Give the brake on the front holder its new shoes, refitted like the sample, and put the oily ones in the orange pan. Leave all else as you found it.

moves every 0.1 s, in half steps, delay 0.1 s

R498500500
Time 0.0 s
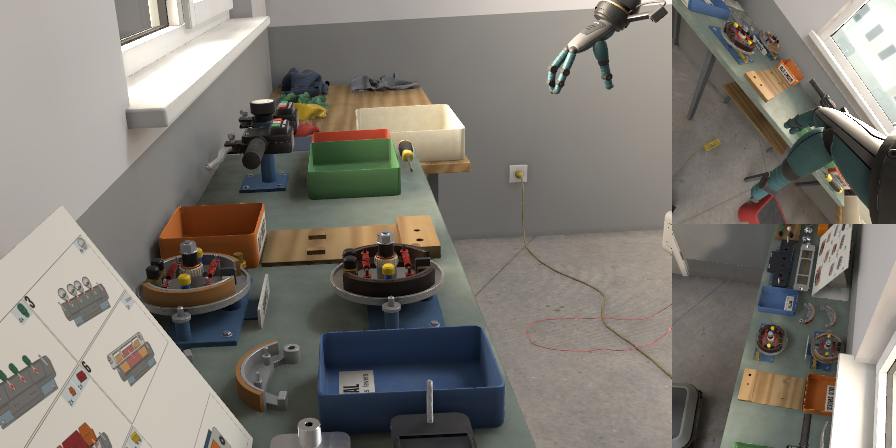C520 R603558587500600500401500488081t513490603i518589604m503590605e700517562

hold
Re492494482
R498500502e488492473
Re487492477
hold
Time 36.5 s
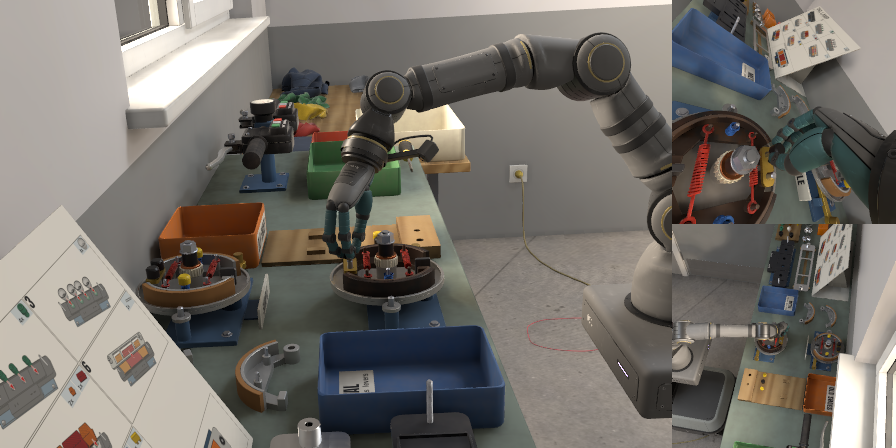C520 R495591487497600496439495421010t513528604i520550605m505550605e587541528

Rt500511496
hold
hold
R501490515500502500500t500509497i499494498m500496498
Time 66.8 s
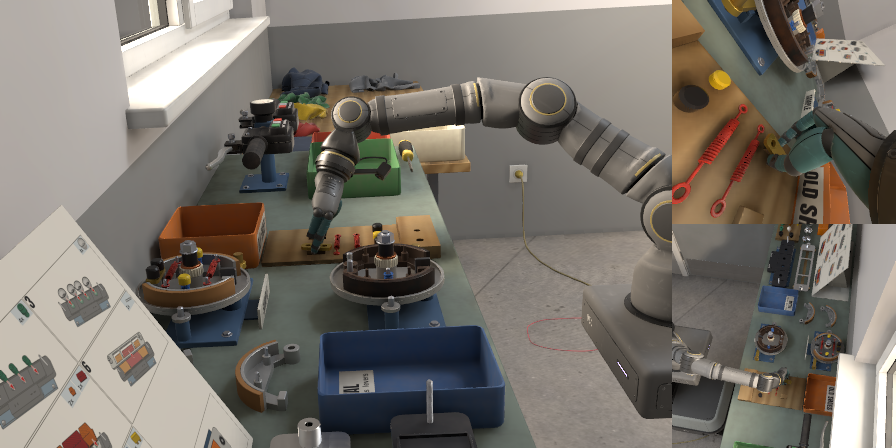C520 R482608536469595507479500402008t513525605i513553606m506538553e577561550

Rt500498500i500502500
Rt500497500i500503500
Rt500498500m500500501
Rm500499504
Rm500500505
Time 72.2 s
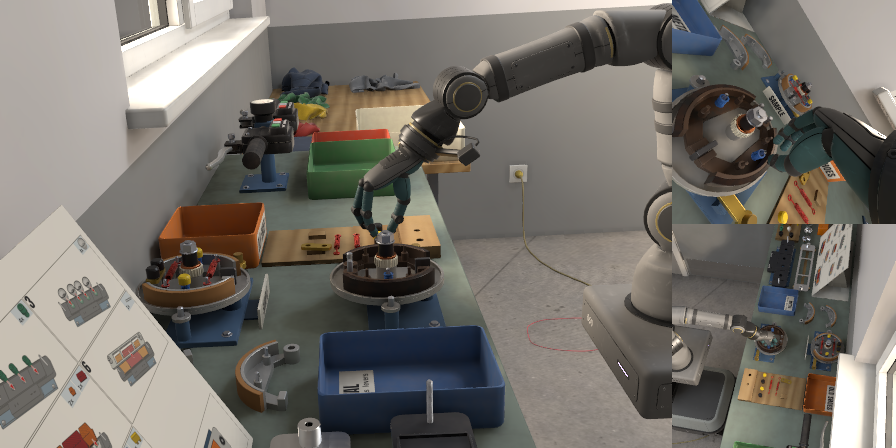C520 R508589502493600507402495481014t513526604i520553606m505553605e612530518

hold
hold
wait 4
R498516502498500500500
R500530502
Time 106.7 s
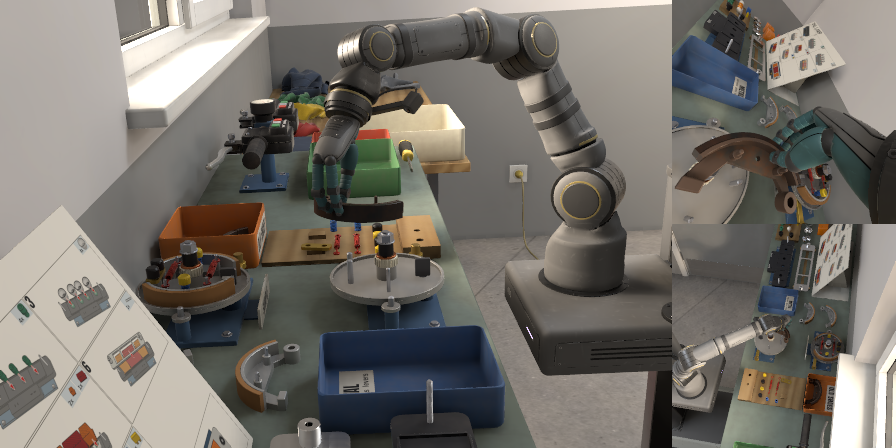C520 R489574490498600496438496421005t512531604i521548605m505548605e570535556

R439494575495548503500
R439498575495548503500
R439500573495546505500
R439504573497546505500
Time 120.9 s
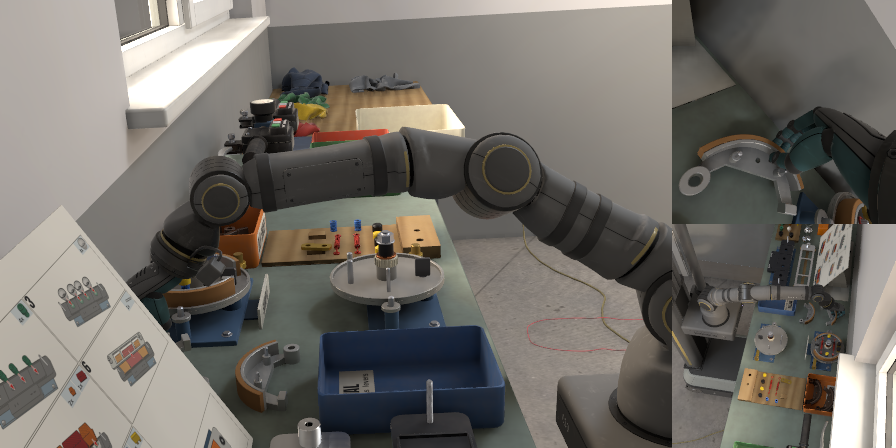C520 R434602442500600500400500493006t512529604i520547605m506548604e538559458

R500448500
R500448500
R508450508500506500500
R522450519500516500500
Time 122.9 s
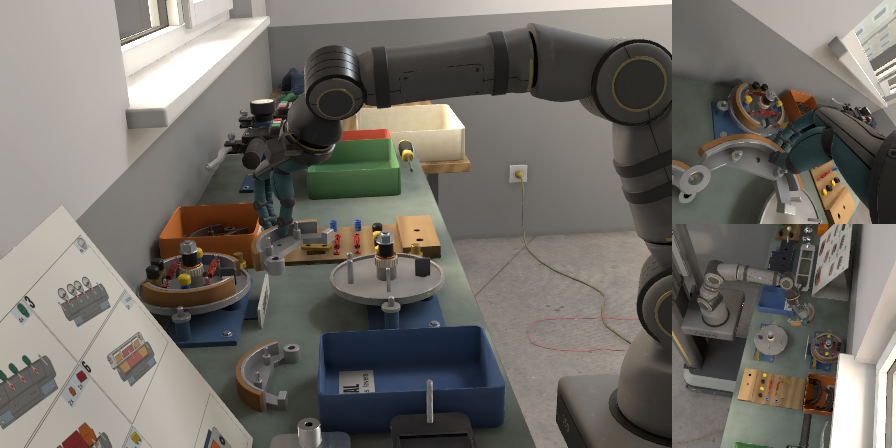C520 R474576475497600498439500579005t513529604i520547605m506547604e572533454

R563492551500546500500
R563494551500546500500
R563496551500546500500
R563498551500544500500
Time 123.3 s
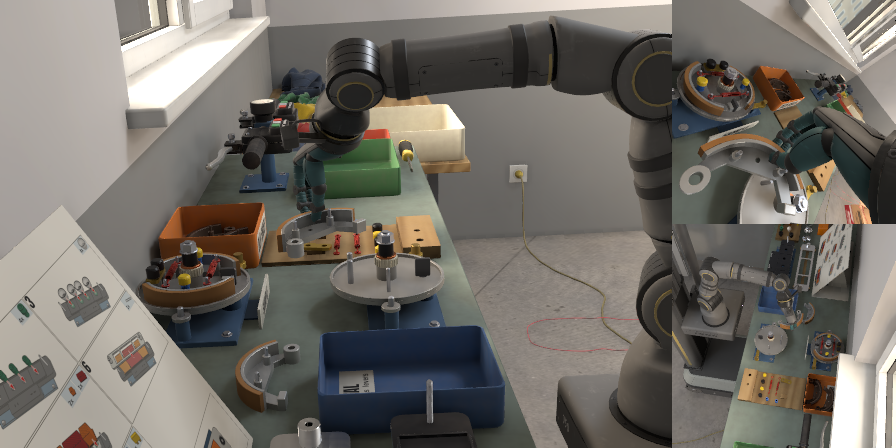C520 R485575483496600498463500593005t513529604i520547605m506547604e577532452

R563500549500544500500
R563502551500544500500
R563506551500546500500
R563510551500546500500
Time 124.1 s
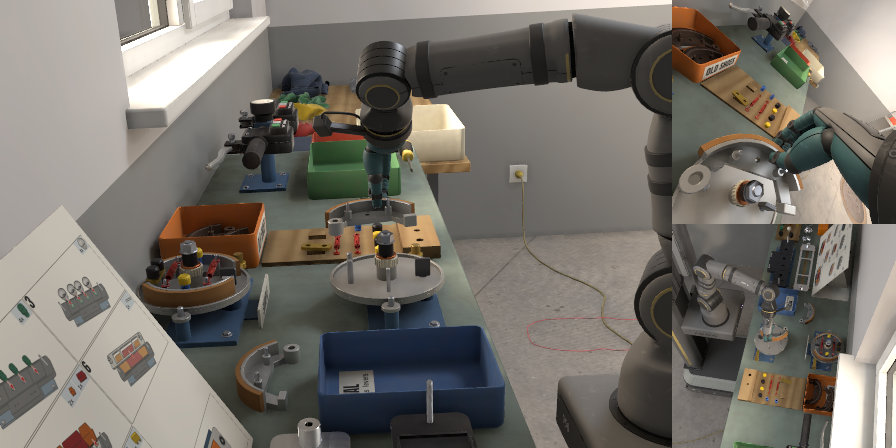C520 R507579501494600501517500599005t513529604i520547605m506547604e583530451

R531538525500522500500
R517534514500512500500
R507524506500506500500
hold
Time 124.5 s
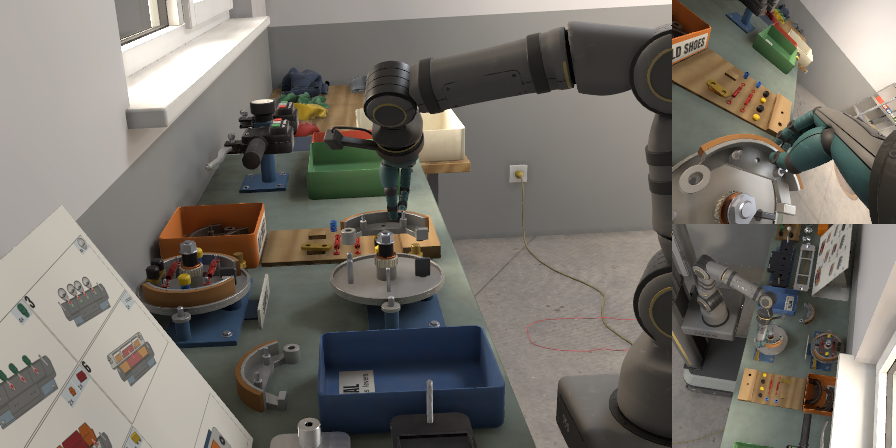C520 R513585505494600502529500596005t513529604i520547605m506547604e584530452

hold
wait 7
R500502502498500502500
R499506504t504518493i498490496m499494498
R499510504495500503500
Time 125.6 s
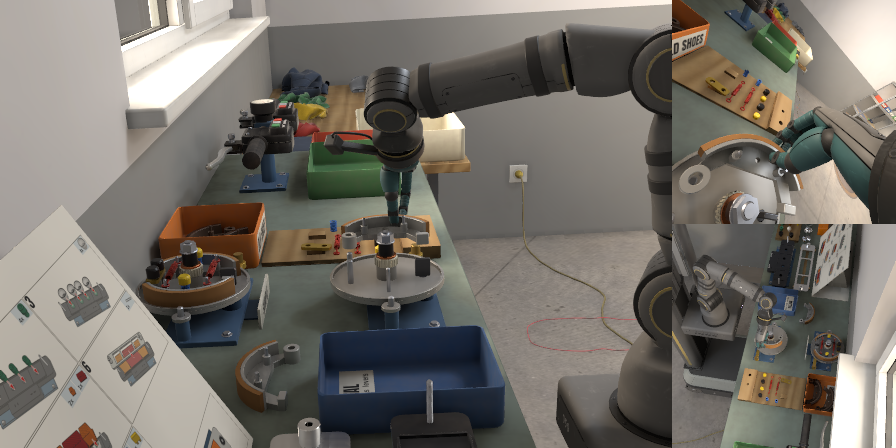C520 R513586505494600502530500595005t513529604i520547605m506547604e583530452

R497512503
R498512502
R500512500
R500510500500498500500
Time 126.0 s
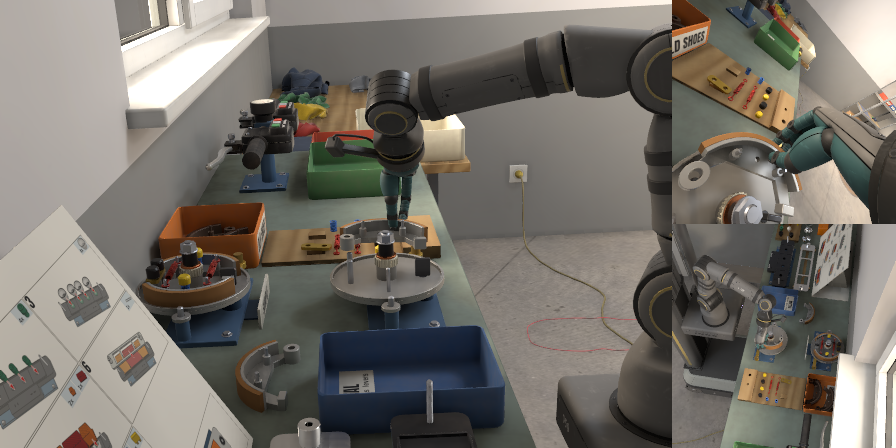C520 R512588506493600500530503595005t513529604i520547605m505547605e583530452

R500510500
R498510502
R498512502
R498512500
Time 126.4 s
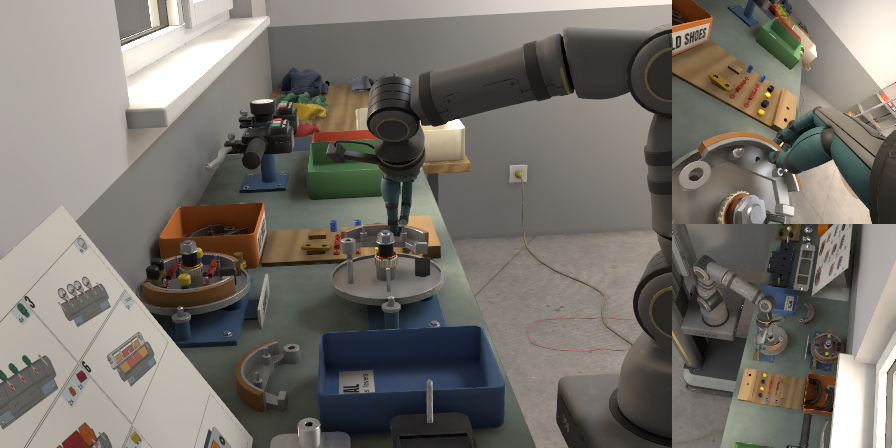C520 R513590506493600500529502596005t513529604i520547605m505547605e583530452

R500514500
R500514500500502500500
R500514500
R500512500
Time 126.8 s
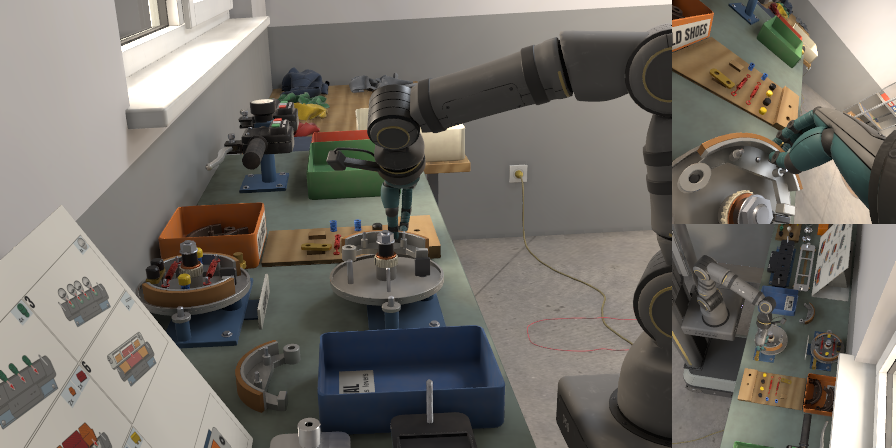C520 R513593506493600500529502596005t513529604i520547605m505548605e583530452

R500512500
R500512500
R498512500
R498512500500502500500
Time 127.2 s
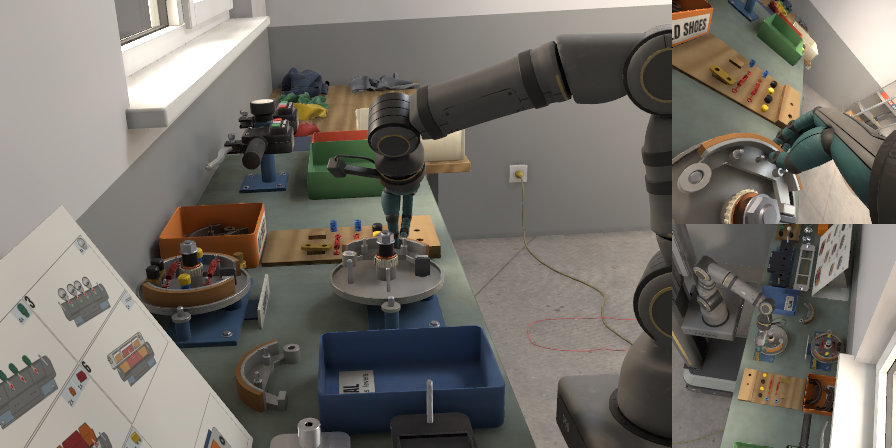C520 R513595505493600500530502595005t513529604i520547605m505548605e582531453

R498510502
R500508502
hold
hold
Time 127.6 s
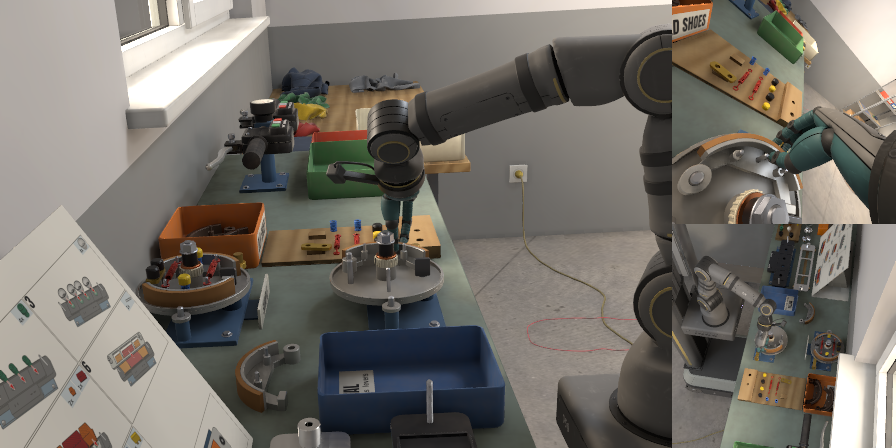C520 R513597505493600500531502595005t513529604i520547605m505548605e582531453

hold
hold
R498498500501500496500
R498498500504500493500t502518494m500494497
R498498500504500491500
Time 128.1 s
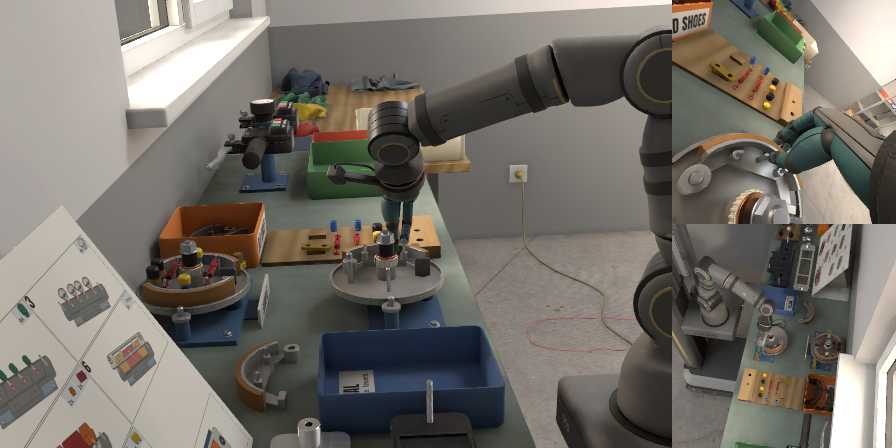C520 R513597505493600500531502595005t513529604i520547605m505548605e582531453

R498498498506502493500
R498498500503502495500
hold
hold
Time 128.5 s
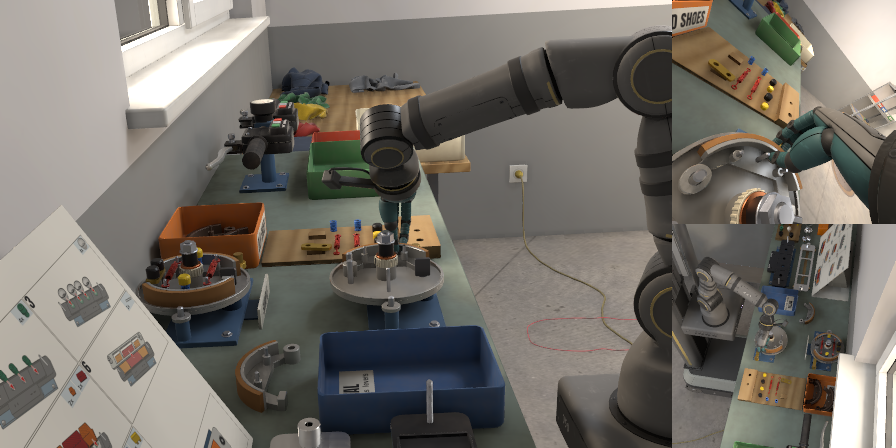C520 R513597505498600503531498595005t513529605i520547605m505548605e580531454

R500500500
hold
Rt502513495i499492497m499495497
Rt501504499i500498499m500499499
Rt500499500i500501500m500501500
Rt500499500i499502500m500501500
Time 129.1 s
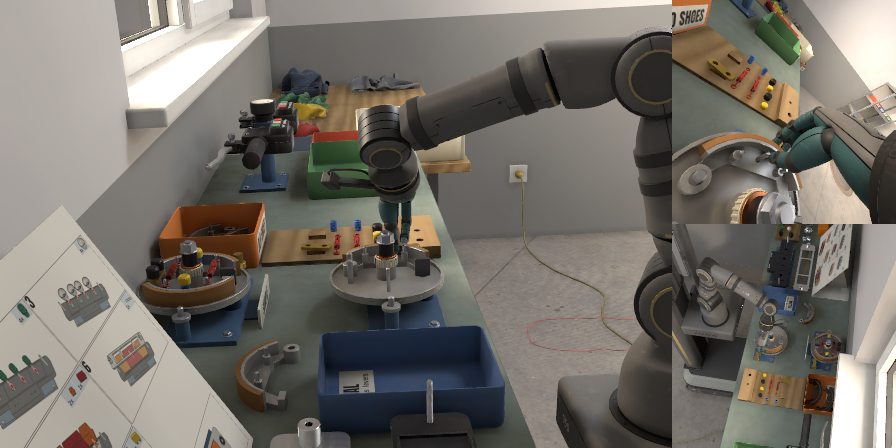C520 R513597505499600503531498595006t513529605i521547605m505548605e580531454

Rt500498500i499502500m500502500
Rt500498500i500502500m500502500
Rt500496500i500504500m500504500
Rt500497500i500504500
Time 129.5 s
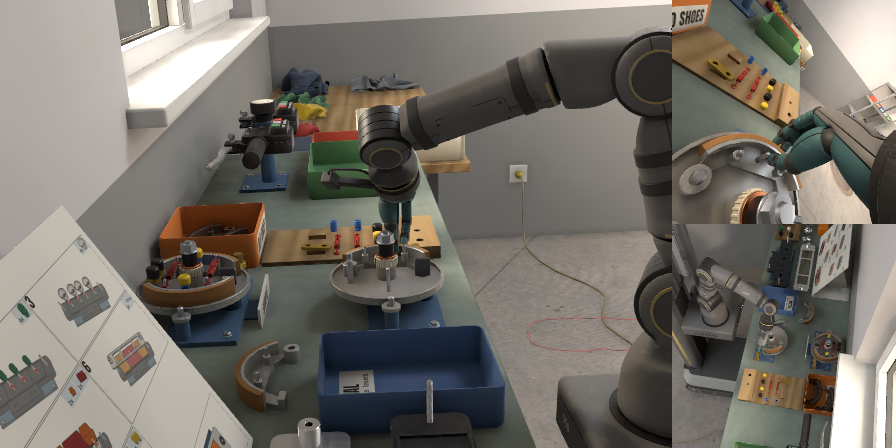C520 R513597505499600503531498595012t512526605i520550606m505551605e580531454

Rt500499500
hold
R500494500
R500474500
R497450497500496500500
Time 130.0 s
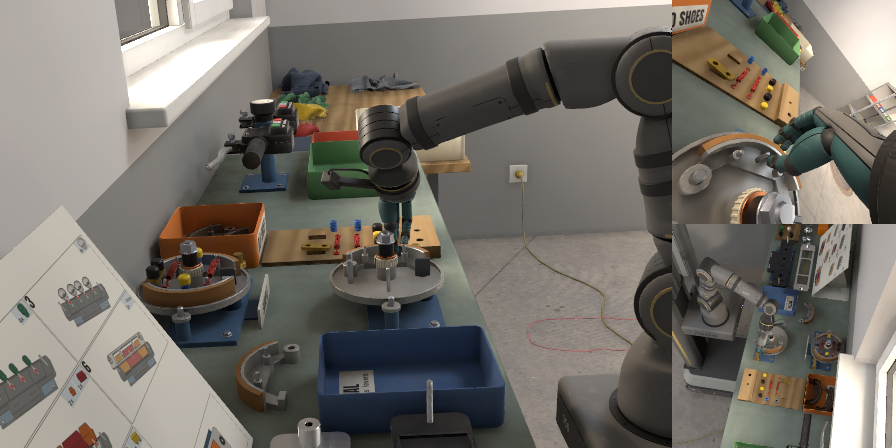C520 R513597505499600503531498595017t512525605i520554606m505554605e580531454

R487430487500488500500
R473424472500478500500
R461438455500466500500
R451458444500458500500
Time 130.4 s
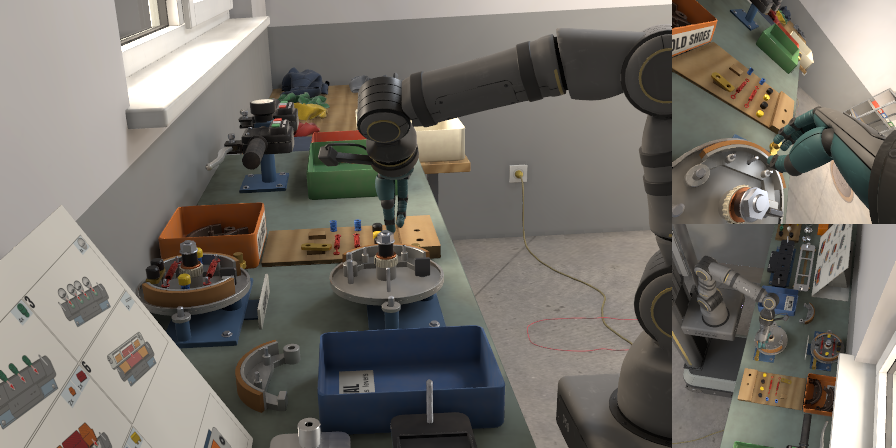C520 R511587503498600503526498597017t512525605i520554606m505554605e582531452

R446476439498454500500
R444488437498454498500
R444496437498452498500
R444502437500452500500
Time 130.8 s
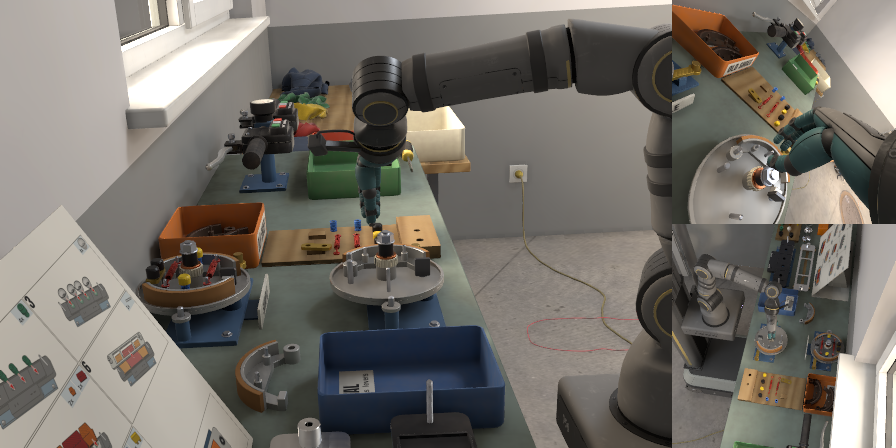C520 R502581493498600502500498600017t512525605i520554606m505554605e583530451

R444504437500452500500
R444508437498452500500
R444510437498454500500
R444512437498452500500
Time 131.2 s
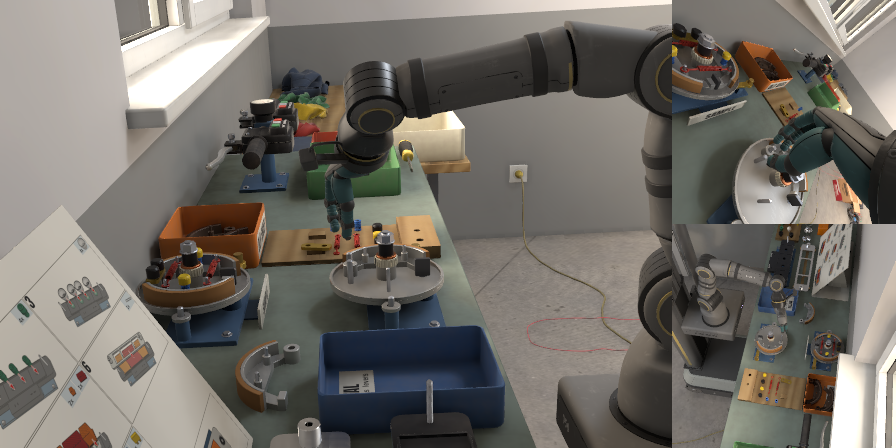C520 R493581481499600501471498596017t512525605i520554606m505554605e582531450

R444514439500454500500
R444516437500452500500
R444518437498452500500
R446520437498452500500
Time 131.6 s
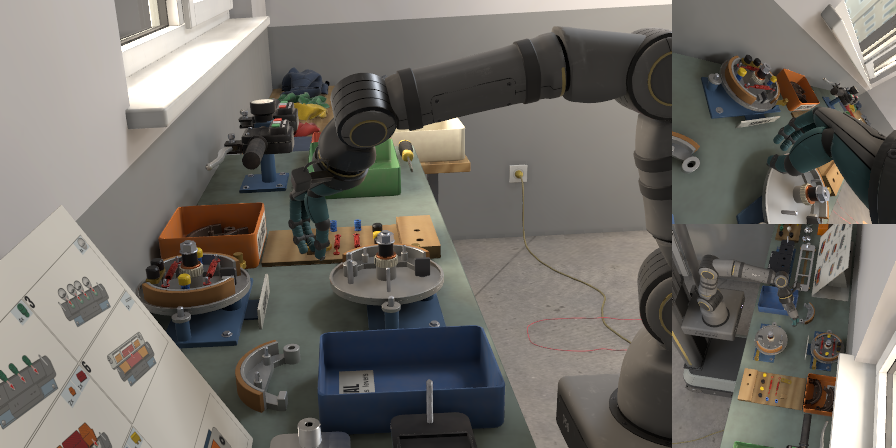C520 R483584470499600501445499583017t512525605i520554606m505554605e578531450

R444522437498452500500
R444524437500452500500
R444526439500454500500
R447528441500456500500e462514516
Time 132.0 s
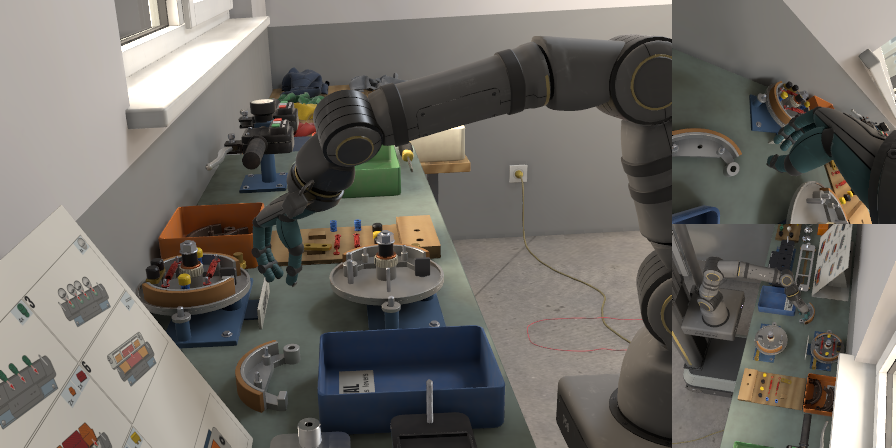C520 R473588458500600500423500564017t512525605i520554606m505554605e573533451

R454528447500460500500
R462526459498468500500
R475522472498478500500
R485518484
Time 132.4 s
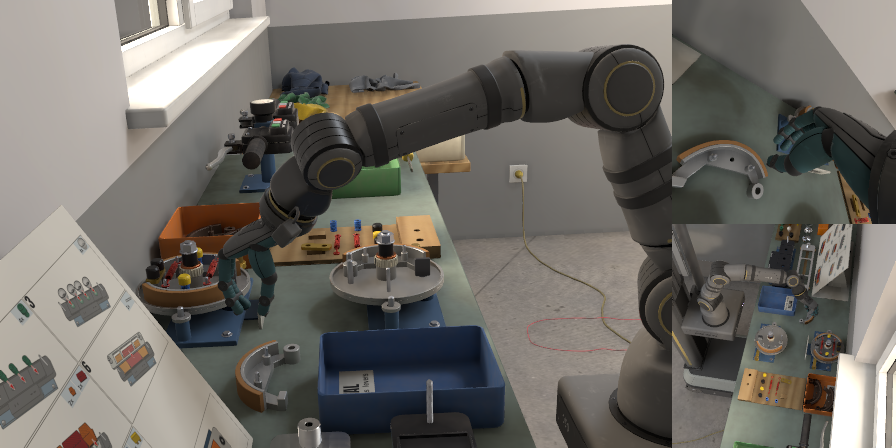C520 R465593449501600500410500543017t512525605i520554606m505554605e566535453

R493512494500494502500
hold
R500502502
hold
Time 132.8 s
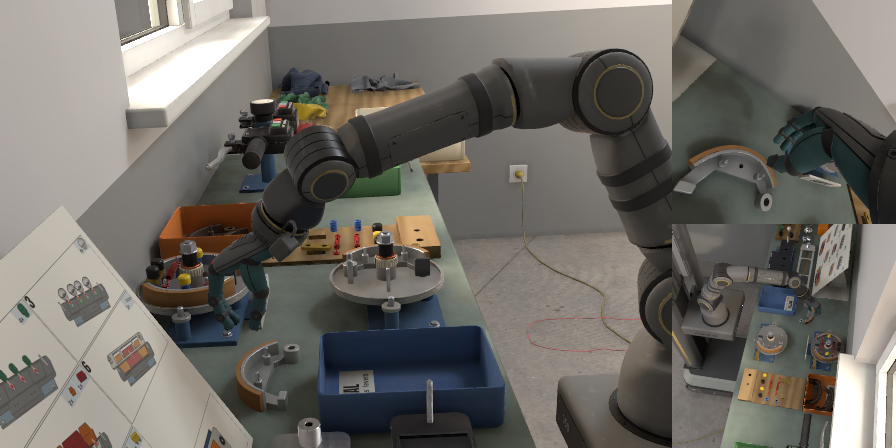C520 R463595447500600500408500538017t512525605i520554606m505554605e565536454

hold
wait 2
R500518500
R500538502
R500554502
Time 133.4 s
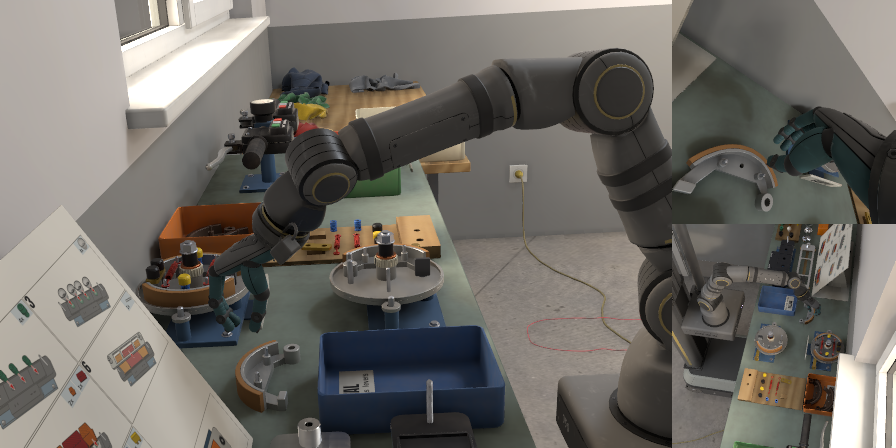C520 R463597447500600500408500538017t512525605i520554606m505554605e565536454

R500558502500502498500
R502550502
R500536500
R502520500
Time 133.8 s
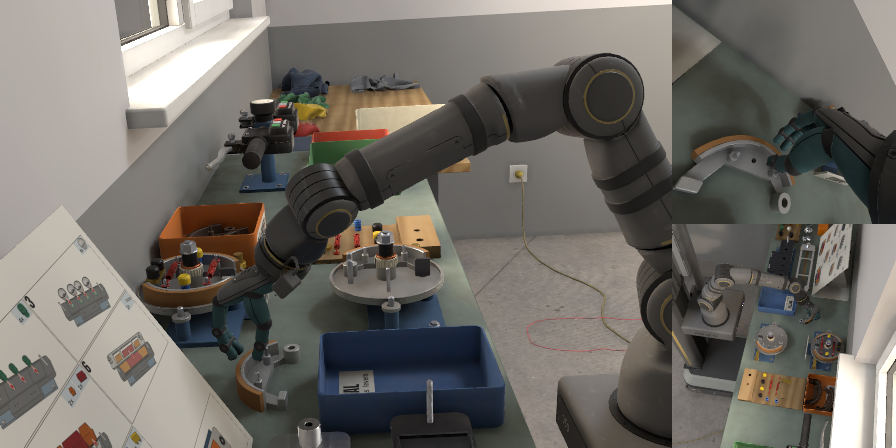C520 R463607447501600500408500539017t512525605i520554606m505554605e562537454

R500508502
R500502502
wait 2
Rt500507500i500494500m500495500
hold
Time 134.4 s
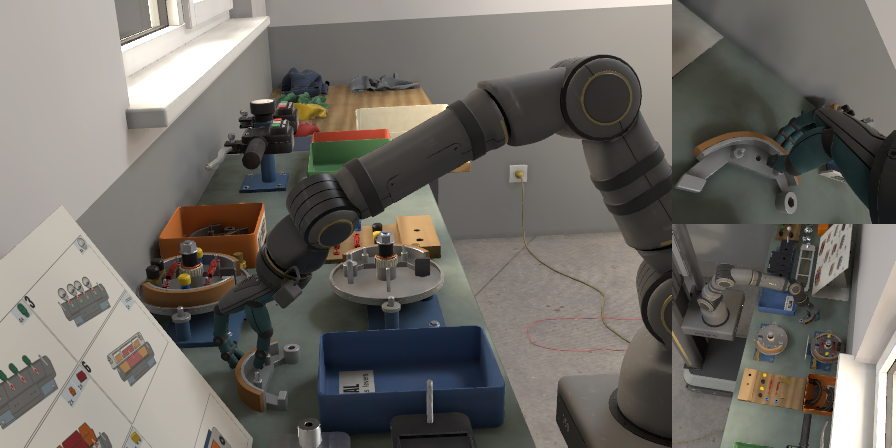C520 R463608447501600500408500539017t512525605i520554606m505554605e562537454

Ri500494500m500495500
Rt500506500i500493500m500495500
Rt501505498i500497499m500498499
Rt502513495i499494497m500495497
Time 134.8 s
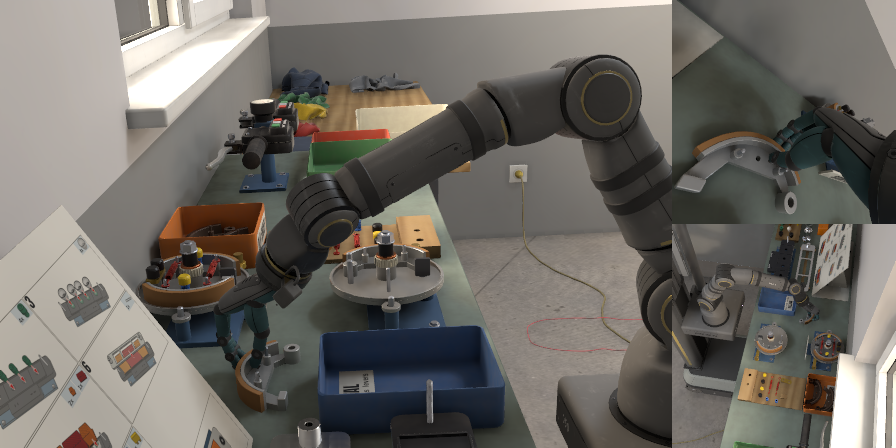C520 R463608447500600500408500539007t512529605i520549606m505549606e562537454

Rt502520491i498492495m500493495
Rt502520492i498490496m499492496
R500488502m499491496
R500470502i497489496
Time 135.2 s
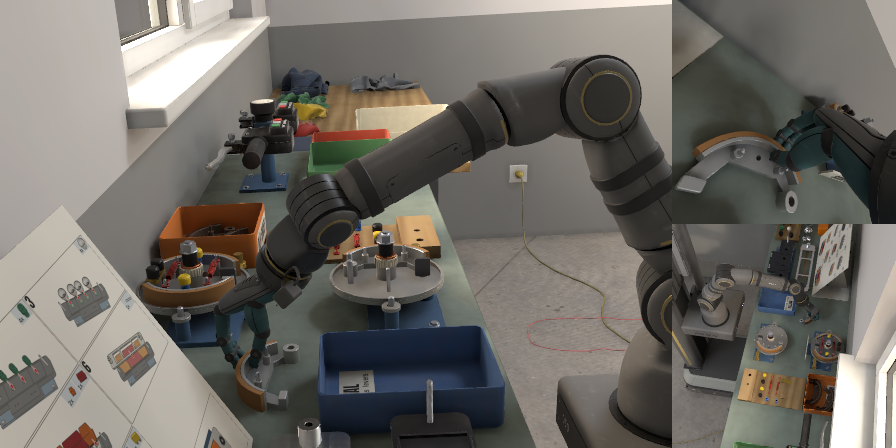C520 R463608447501600500408500539005t512531604i521548605m506549605e562537454

R500448502t503519492
R500432500
R500420500
R500416500
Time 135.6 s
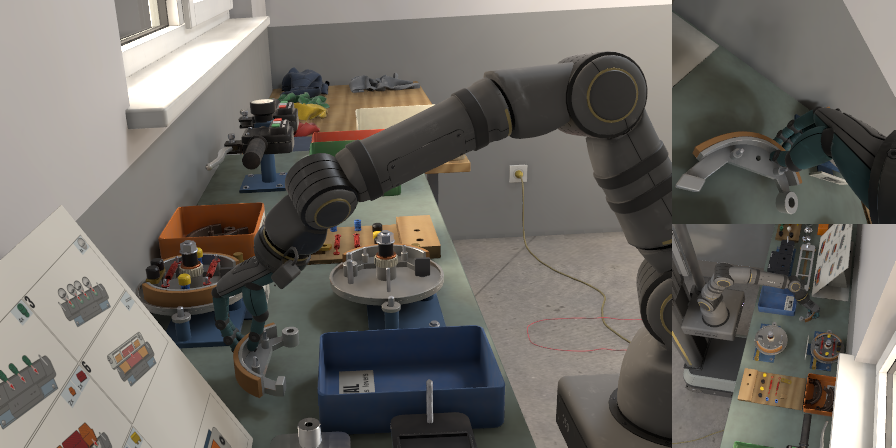C520 R463601447500600500408500539005t512531604i520548606m505548605e564536454

R500418500
R500426500
R500440500
R500458502
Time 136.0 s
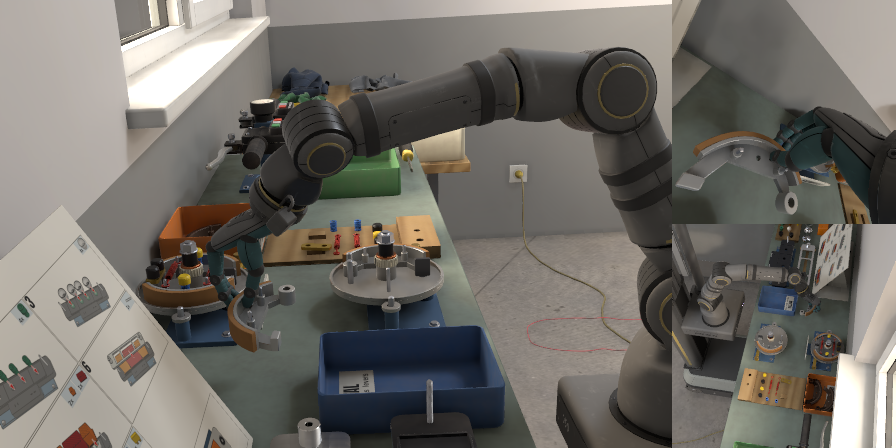C520 R463587447500600500408500539005t512531604i520548606m505548605e566535453

R500474502
hold
hold
hold
